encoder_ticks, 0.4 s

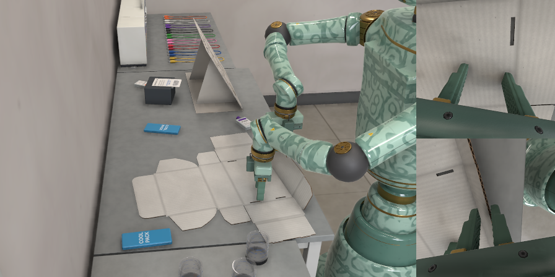R joints 87 30 -103 116 100 -93 20, 383 -93 74, 3 0 -100, -99 -13 -3, 17. L joints 72 17 -89 83 96 -97 89, 476 50 15, 0 0 -100, 14 99 0, 50. Torso joints 328. Base. Camera 759 1128 856, -10 -85 -51, -99 11 1
3041,2388,873,3370,3182,993,2271,17,2869,2236,1040,2990,3142,940,3062,50,328,0,0,2048

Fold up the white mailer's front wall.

3034,2374,886,3296,3211,998,2197,0,2860,2237,1040,2984,3136,950,3050,50,328,0,0,2048
